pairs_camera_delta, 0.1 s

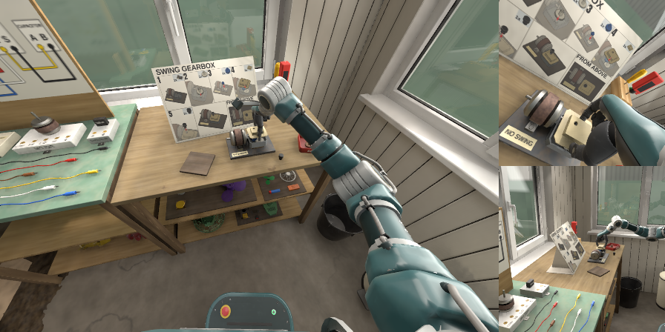R 33 -147 679, 0 64 77, -19 -76 63, 24, tips 15 19 125, 16 72 125, 6 45 63, -11 43 56, -22 41 51. Base. Camera 1272, 0 -65 -76

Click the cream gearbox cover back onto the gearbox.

position x=+0 y=+2 z=+3 grip=-15 thumb thumb_x=+6 thumb_y=+28 thumb_z=-8 index index_x=+2 index_y=-23 index_z=-7 middle middle_x=+0 middle_y=+0 middle_z=+0 ring ring_x=+0 ring_y=+0 ring_z=+0 little little_x=+1 little_y=+0 little_z=+0 | base forward=+0 left=+0 turn_left=+0.0
